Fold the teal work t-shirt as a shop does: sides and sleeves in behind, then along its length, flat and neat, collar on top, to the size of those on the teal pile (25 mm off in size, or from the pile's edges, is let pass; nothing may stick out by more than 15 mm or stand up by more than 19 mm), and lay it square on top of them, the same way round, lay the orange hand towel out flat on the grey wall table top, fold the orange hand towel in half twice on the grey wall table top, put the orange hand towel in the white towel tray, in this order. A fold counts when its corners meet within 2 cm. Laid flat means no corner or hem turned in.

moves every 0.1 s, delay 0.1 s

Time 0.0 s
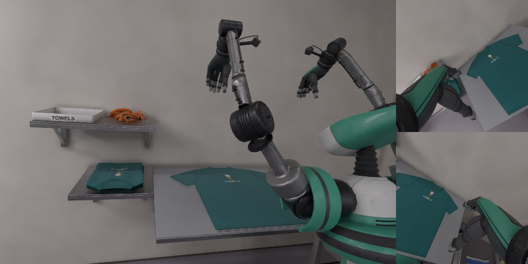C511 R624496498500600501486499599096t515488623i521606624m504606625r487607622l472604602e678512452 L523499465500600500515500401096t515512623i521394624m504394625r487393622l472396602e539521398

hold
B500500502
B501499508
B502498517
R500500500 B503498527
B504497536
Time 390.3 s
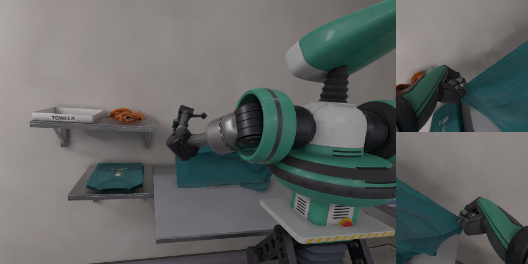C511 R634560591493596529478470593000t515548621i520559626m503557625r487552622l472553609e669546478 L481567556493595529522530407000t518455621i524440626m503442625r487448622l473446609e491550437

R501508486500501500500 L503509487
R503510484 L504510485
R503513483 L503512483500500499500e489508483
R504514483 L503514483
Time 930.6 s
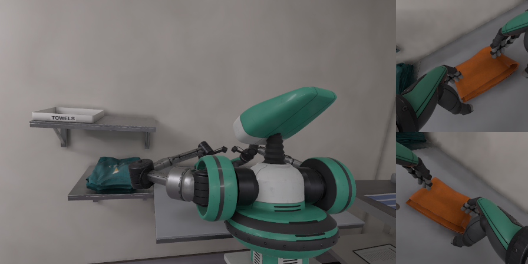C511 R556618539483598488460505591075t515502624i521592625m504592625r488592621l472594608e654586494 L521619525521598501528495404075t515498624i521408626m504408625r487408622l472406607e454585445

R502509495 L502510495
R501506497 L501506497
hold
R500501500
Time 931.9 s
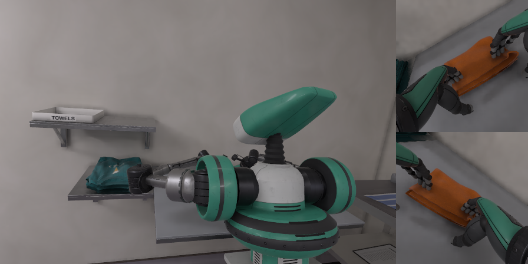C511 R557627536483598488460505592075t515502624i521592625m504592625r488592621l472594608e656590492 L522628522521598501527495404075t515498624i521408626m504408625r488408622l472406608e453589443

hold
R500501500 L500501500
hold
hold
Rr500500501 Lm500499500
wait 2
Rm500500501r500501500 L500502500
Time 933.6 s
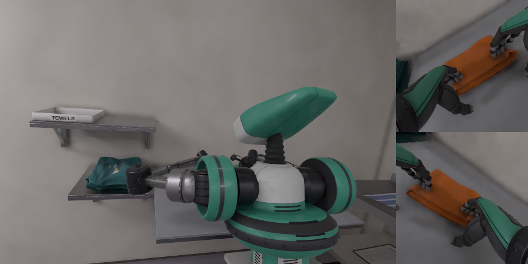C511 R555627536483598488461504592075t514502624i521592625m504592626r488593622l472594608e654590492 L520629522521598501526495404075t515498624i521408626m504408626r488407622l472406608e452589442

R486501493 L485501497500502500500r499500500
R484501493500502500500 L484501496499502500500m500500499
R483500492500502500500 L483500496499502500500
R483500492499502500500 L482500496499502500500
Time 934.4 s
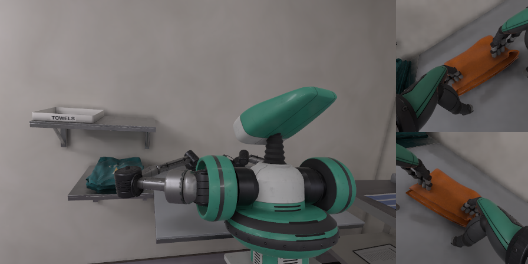C511 R543627530482598489467504594076t514502624i521592625m504593625r487593622l473594608e644592496 L507629518521598500519495402075t515498624i521408626m504408625r487408622l472406608e446587431

R486500494499502500500r500499500 L485500497500502500500
R487500494e488498504 L486500497500502500500m499500501
R489501495500501500500 L488501498
R491501496500501500500 L491501498499501500500
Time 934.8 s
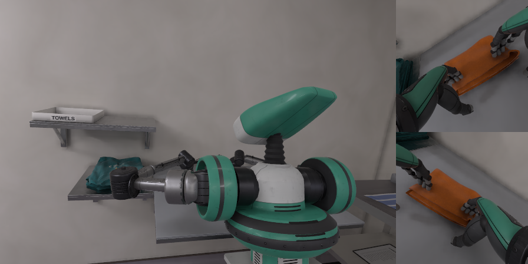C511 R538627527482598489470505595076t514502624i521592625m504592626r487592622l472594608e639592498 L501629517521598499517495402075t515498624i521408626m504408625r487408622l472406608e444586426

R494501497 L494501499
R496501498 L496500499
L498501499500500500500
hold
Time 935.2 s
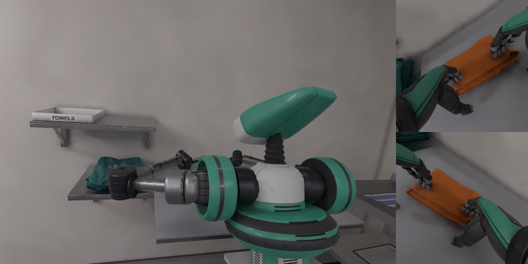C511 R536627526481598490471504596075t514502624i521592625m504592626r487592622l472594608e636592498 L499629516521598498516495401075t515498624i521408626m504408626r487408622l472406608e443585424

L499501500
Rm500500499 Lr501500500
Lm499500500
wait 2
R500499500
R500497500 Lm500499499r499500500
R501494500m500500501
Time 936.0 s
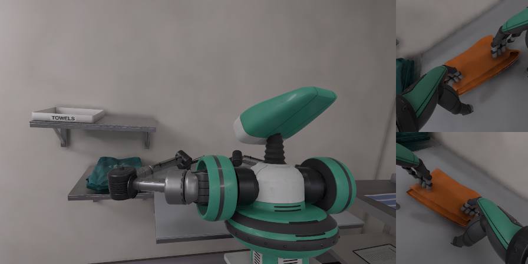C511 R535627526481598490471504596076t514502624i521592625m504592625r487592622l472594608e636592498 L499629516521598499516495401075t515498624i521408626m504408626r488408622l472406608e443585423

R501492500
R502490501
R503490501500500499500
R505491502500500498500 Lm500500501r500499500
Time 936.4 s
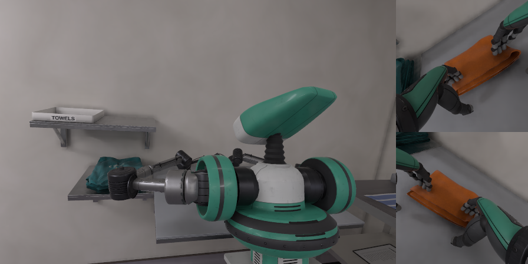C511 R536624526481598489471505595076t514502624i521592625m504592626r487592622l472594608e636591499 L499629516521598499516495401075t515498624i521408626m504408625r487408621l472406608e443585423

R506493501500500497500
R507494502499501496500
R508495502499501495500
R508496502500500495500
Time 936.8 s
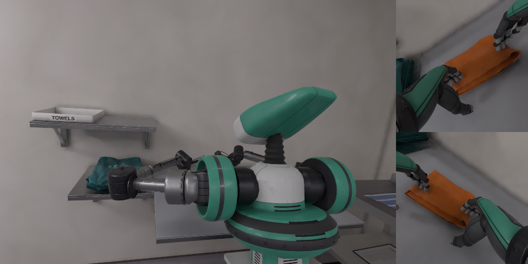C511 R539621527485598489471506596076t514502624i521592625m504592626r487592622l472594608e637589499 L499629516521598499516495401075t515498624i521408626m504408625r488407621l472406608e443585423

R509496502500500495500
R510497503500500496500 Lm499500500
R511498503500500497500
R512500502
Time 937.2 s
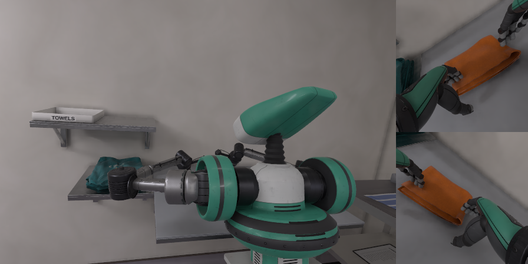C511 R542619528491599489472508596076t514502624i521592625m504592626r487592622l473594608e637587499 L499629516521598499516495401075t515498624i521408626m504408625r488407621l472406608e443585423

R514501503
R515503503e514498496
R514504503
R511506502
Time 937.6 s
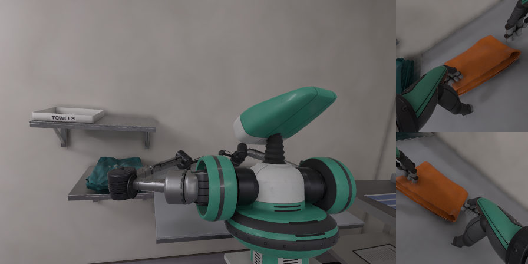C511 R548620529493599489472508596076t514502624i521592625m504592626r487592622l472594608e642587498 L499629516521598499516495401075t515498624i521408626m504408625r488407621l472406608e443585423

R508508501
R504509501 Lr499500500
R502509500
R501508500
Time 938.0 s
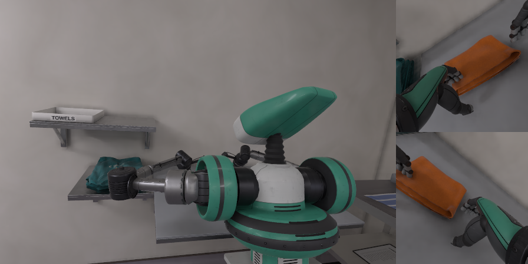C511 R551623530493599489472508596076t514502624i521592625m504592626r487592622l472594608e645588497 L499629516521598499516495401075t515498624i521408626m504408625r487407621l472406608e443585423

R500505500 Lm500500501
Lr501500500
hold
R500500500
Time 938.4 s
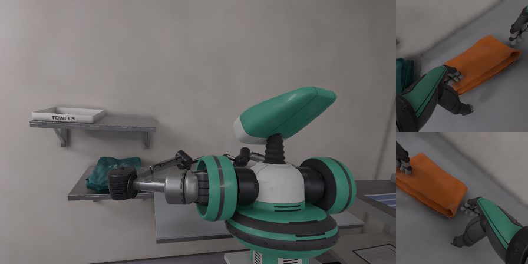C511 R551625530493599489472508596076t514502624i521592625m504592626r487592622l472594608e645589497 L499629516521598499516495401075t515498624i521408626m504408626r488408621l472406608e443585423

Lm500499500
Lm500499499
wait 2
R498500499
R496500499 Lr499500501
R494501498
R494501499
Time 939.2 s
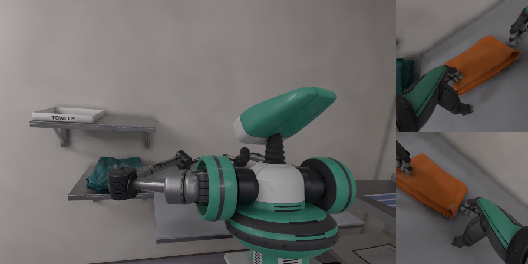C511 R551625530493599489472508596076t514502624i521592625m504592626r487592622l473594608e645589497 L499629516521598499516495401075t515498624i521408626m504408625r488407622l472406608e443585423

R493501499
R493501499 Lr500500499
R493500498
R493500498 Lm500500501
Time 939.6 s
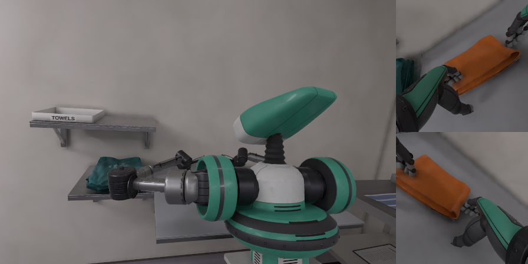C511 R548626529493599489472508596076t514502624i521592625m504592626r487592622l473594608e642589498 L499629516521598499516495401075t515498624i521408626m504408625r487408622l472406608e443585423

R494500498
R494501499
R496502499
R497503499
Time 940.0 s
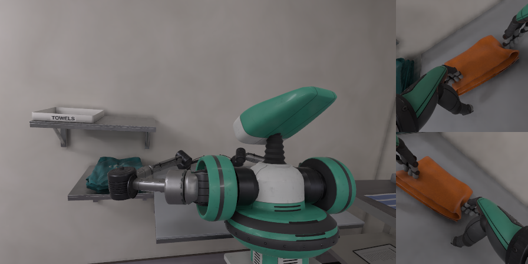C511 R546626529493599489472508596076t514502624i521592625m504592626r487592622l472594608e640590498 L499629516521598499516495401075t515498624i521408626m504408626r487408621l472406608e443585423

R499503500
R500503500
R500502500 Lr501500500
hold
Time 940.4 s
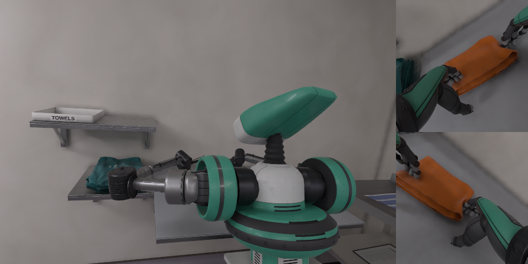C511 R545627528493599489472508596076t514502624i521592625m504592626r487592622l473594608e639590498 L499629516521598499516495401075t515498624i521408626m504408626r487408621l472406608e443585423

hold
R500501500 Lm499500499r500500501
hold
R500502500
R500502499i500499501
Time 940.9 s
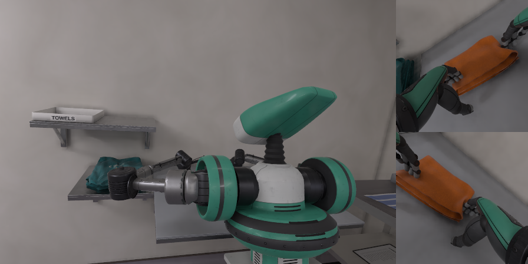C511 R545628528493599489472508596076t514502624i521592625m504592626r487592622l473594608e639590498 L499629516521598499516495401075t515498624i521408626m504408625r488408622l472406608e443585423

hold
R500501500
R500501500 Lm500500501r500500499
R500502500
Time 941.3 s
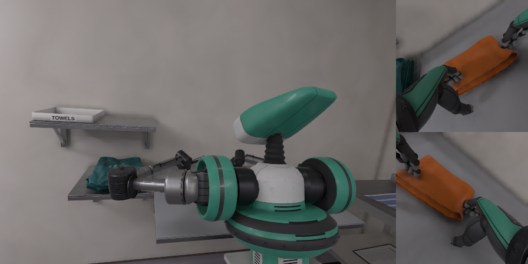C511 R545628528493599489472508596075t514502624i521592626m504592626r487592622l473594608e640591498 L499629516521598499516495401075t515498624i521408626m504408625r488408622l472406608e443585423

hold
Lr499500500
hold
Ri501499499
hold
L500500500
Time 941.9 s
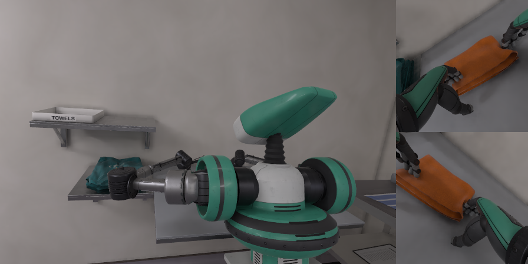C511 R545628528492599490472508596075t514502624i521592625m504592626r487592622l473594608e640591498 L499629516521598499516495401075t515498624i521408626m504408625r487408621l472406608e443585423

R499501499 L500499500
L500497500
L500495499
R500501500i500500501 L501493499r501500500
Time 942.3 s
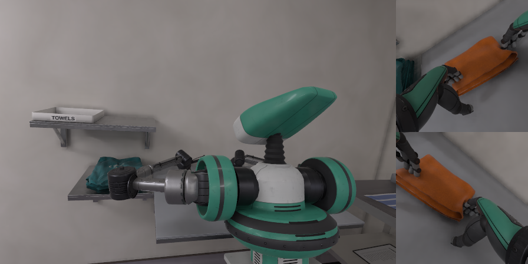C511 R545629528493599489472508596075t514502624i522591625m504592626r487592622l472594608e639591498 L499628516521598499516495401075t515498624i521408626m504408626r487408621l472406608e443585423

R500502500 L501492498
Ri499500501 L502492496
L504493493
L506495491
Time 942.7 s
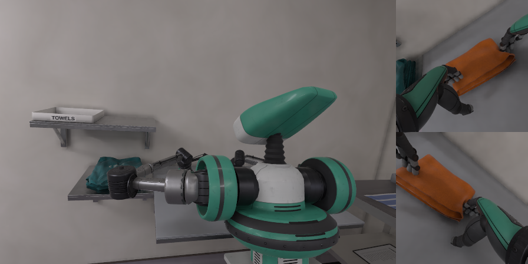C511 R545629528492599490472508596075t514502624i521591626m504592626r487592622l473594608e640591498 L500625515521598498516495401075t515498624i521408626m504408626r488407621l472406608e443584423

L507497490499499501500
L507498490
L507500490
Ri500501499 L506502490
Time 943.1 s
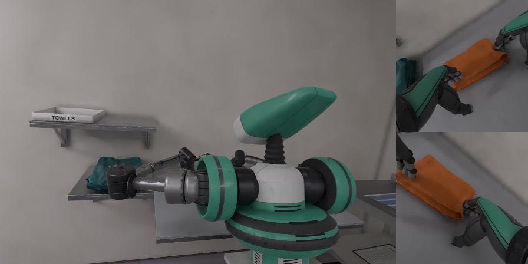C511 R545629528492599490472508596075t514502624i521591626m504592626r487592622l472594608e640591498 L502624511520598498517495402075t515498624i521408626m504408626r488407621l472406608e443584422

L505503491
L504503492e498496496
L503502494
L502501497
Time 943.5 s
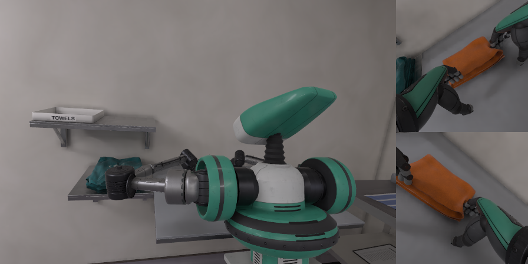C511 R545629528492599490472508596075t514502624i521592625m504592626r487592622l473594608e640591498 L505625507520598498517495402075t515498624i521408626m504408626r488407621l472406608e442583421

Ri501500500
hold
hold
Ri500501501 L500503499
R500502500 L500505498501501500500
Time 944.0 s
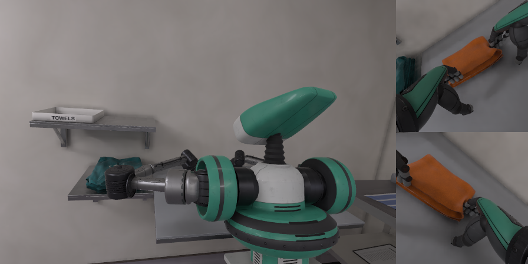C511 R545629528492599490472508596075t514502624i521592625m504592626r487592622l472594608e640591498 L505626507520598498517494402075t515498624i521408626m504408626r488407621l472406608e442583420

L500507498
L500507499
L500507500
L499506501
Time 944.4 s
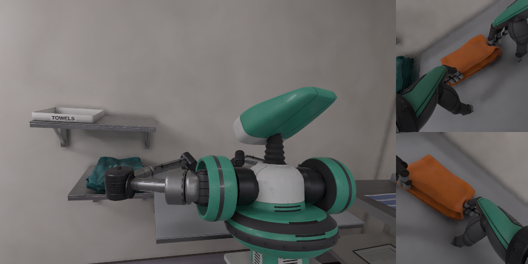C511 R545629528492599490472508596075t514502624i521592626m504592626r487592622l472594608e640591498 L505628506520598498516495401075t515498624i521408626m504408626r488407621l472406608e442583419

R500501500 L500504501
L500503500
R500502500
hold
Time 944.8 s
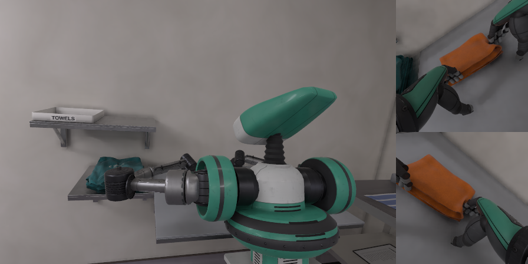C511 R545629528492599490472508596075t514502624i521592626m504592626r487592622l473594608e640591498 L505630506520598499516495401075t515498624i521408626m504408626r488407621l472406608e442584419

Ri500501499 Lr499500500
hold
Lm500500499
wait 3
Lr500500501
Ri500500501 L500501501
Lm501501501
hold
